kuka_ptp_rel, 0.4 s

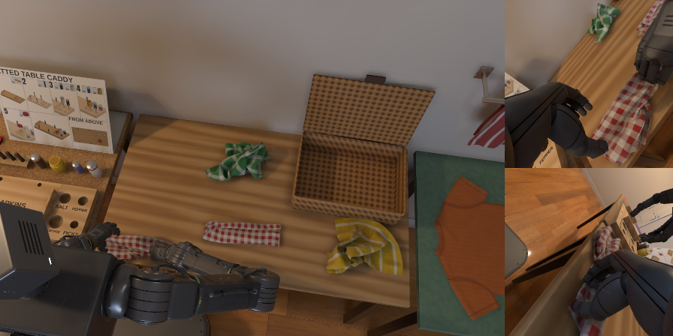R joints 22 50 -85 111 27 -26 -21, 275 -92 14, 25 0 -97, -1 100 0, 30, tips 12 18 104, 18 61 105, 3 60 105, -10 61 102, -23 63 92. L joints -14 32 -49 132 -17 -70 44, 276 71 101, 0 0 -100, -96 27 -1, 49, tips 13 -9 104, 17 -70 105, 3 -70 106, -10 -70 102, -23 -72 92. Torso joints 855. Base. Camera -51 -435 1420, 45 6 -89, 15 -99 1

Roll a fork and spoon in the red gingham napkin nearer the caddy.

R: PTP_REL {A1 0.31, A2 -0.08, A3 -0.27, A4 -0.54, A5 0.49, A6 0.44, A7 -0.33}
R: GRIP(29.6)
R: SET_index({index_x -0.2, index_y -0.7, index_z 0.1})
L: PTP_REL {A1 0.06, A2 -0.04, A3 0.01, A4 -0.04, A5 0.06, A6 -0.03, A7 -0.04}
L: GRIP(49.0)
